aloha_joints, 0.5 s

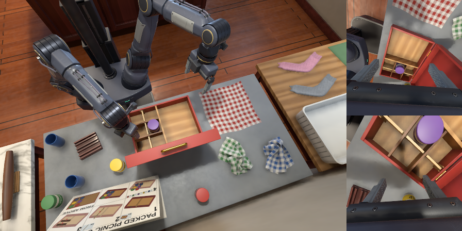R joints -59 47 -35 76 8 74 73, 453 64 938, 0 0 -100, 71 71 0, 80. L joints -1 5 -22 68 -5 102 -98, 380 405 1112, 6 -20 -98, 96 26 0, 110. Torso joints 409. Base. Camera 745 204 1730, -37 10 -93, 30 95 -2
[-0.009, 0.081, -0.384, 1.181, -0.086, 1.774, -1.710, 1.00, -1.033, 0.824, -0.609, 1.325, 0.143, 1.285, 1.279, 0.73, 0.409, 0.000, 0.000, 0.000]

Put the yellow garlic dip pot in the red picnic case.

[-0.008, 0.082, -0.385, 1.180, -0.085, 1.774, -1.712, 1.00, -0.853, 0.788, -0.630, 1.290, 0.104, 1.297, 1.100, 0.73, 0.409, 0.000, 0.000, 0.000]
